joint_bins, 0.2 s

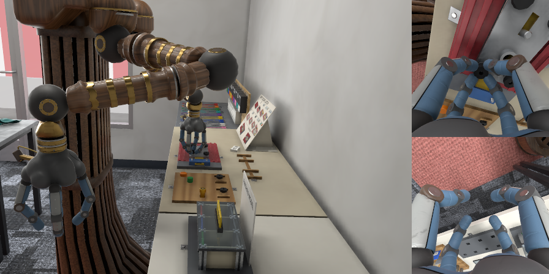R joints 37 87 103 122 100 81 0, 48 -721 198, 0 0 -100, 94 34 0, 60, tips 0 -40 179, 40 0 179, 0 40 179, -40 0 179. L joints 79 60 -125 140 -135 94 139, 366 227 60, 0 0 -100, 33 94 0, 23, tips 0 22 178, 19 0 178, 0 -21 178, -23 0 178. Torso joints 464. Base. Camera 349 -1459 644, 5 96 -29, 100 -3 5

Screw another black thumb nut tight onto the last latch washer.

128 128 128 128 128 128 128 78 128 128 128 128 128 128 128 128 128 128 128 128 114 145 125 127 134 112 82 10 128 128 128 128 128 128 128 128 128 128 128 128 128 128 128 128
